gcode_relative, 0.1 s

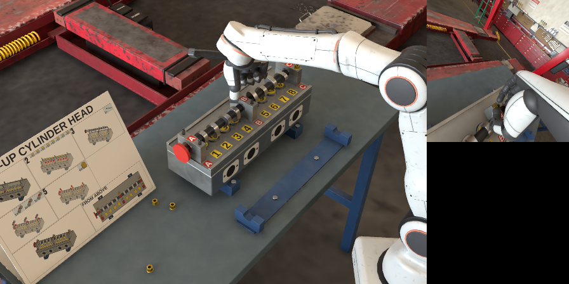R 499 -446 186, 0 0 -100, -14 -99 0, 6, tips 25 47 154, 25 86 157, 9 62 105, -14 58 93, -30 56 84. Base. Camera 478 805 1178, 5 -73 -68, -100 -7 0

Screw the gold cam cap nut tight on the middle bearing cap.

G91 G1 X0.2 Y0.3 Z0.4 A0.0 B0.1 C-3.0 S2.9
M100 (thumb) 0.0 2.7 -1.2
M100 (index) 0.2 -2.3 -1.2
M100 (middle) -1.2 -0.1 -1.1
M100 (little) 0.2 0.6 -1.5
